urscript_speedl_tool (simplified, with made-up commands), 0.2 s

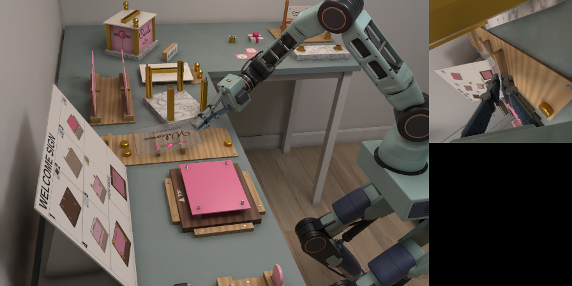R -2 708 1118, -66 38 -64, 41 90 11, 6. Base. Camera 761, 3 57 82, 100 -6 0

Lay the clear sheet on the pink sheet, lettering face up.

speedl(in_tool([-0.037, -0.112, -0.033, 0.50, 0.09, -0.24]), a=5)
rq_move(255)
set_base([0.000, 0.000, 0.00])
